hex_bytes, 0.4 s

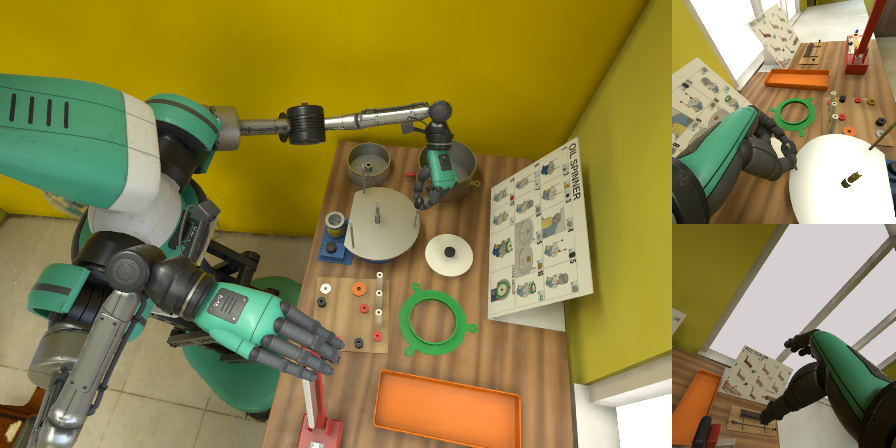R -92 558 148, 46 87 -19, 80 -50 -33, 96, tips 15 -12 123, 21 106 124, 4 106 125, -13 107 122, -28 104 102. L 140 912 582, -39 90 -18, -42 0 91, 8, tips 17 -31 124, 16 -63 125, 7 -45 63, -10 -43 55, -22 -42 50. Base. Camera 1129, -7 86 50, 100 8 0

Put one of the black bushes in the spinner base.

8008008008008008000008008008008008008008008008008008008008008008006FF80AA29800800800FFF800800800800800800800800800800800800800800800800800800
